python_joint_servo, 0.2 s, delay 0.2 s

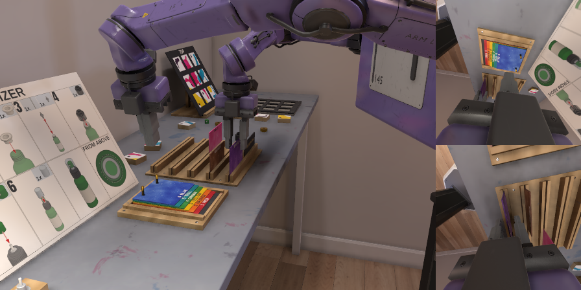R joints 95 66 75 127 -65 -97 26, 399 -221 946, 0 0 -100, 91 -42 0, 27. L joints 109 -2 52 47 -6 -88 125, 594 -35 1028, -13 -27 -96, 91 -42 0, 0. Torso joints 791. Base. Camera 553 752 1273, -11 -94 -32, -99 11 -1
right.servo_j([1.656, 1.144, 1.316, 2.219, -1.138, -1.685, 0.453])
right.gripper.move(0.027)
left.servo_j([1.898, -0.043, 0.913, 0.829, -0.106, -1.539, 2.188])
left.gripper.move(0.000)
torso.move(0.791)
base.move(0.000, 0.000, 0.000)

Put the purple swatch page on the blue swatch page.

right.servo_j([1.656, 1.143, 1.315, 2.217, -1.138, -1.684, 0.452])
right.gripper.move(0.000)
left.servo_j([1.898, -0.044, 0.913, 0.828, -0.106, -1.540, 2.188])
base.move(0.000, 0.000, -0.001)
